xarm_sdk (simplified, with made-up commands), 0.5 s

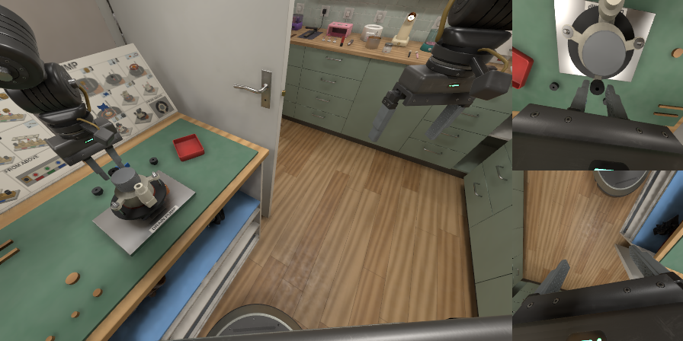R 425 -318 1125, 0 0 -100, 0 100 0, 110. L 476 338 1001, 0 0 -100, -76 66 0, 31. Camera 129 -4 1361, 67 -4 -74, -6 -100 0
right.set_servo_cartesian([424.7, -318.0, 1124.9, -180.0, 0.0, 180.0])
right.set_gripper_position(850)
left.set_servo_cartesian([476.2, 338.3, 1001.2, 180.0, 0.0, -130.9])
left.set_gripper_position(236)

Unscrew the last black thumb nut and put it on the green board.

right.set_servo_cartesian([424.6, -318.4, 1124.9, -180.0, 0.0, 180.0])
left.set_servo_cartesian([476.9, 337.7, 1001.9, 180.0, 0.0, -90.8])
left.set_gripper_position(143)
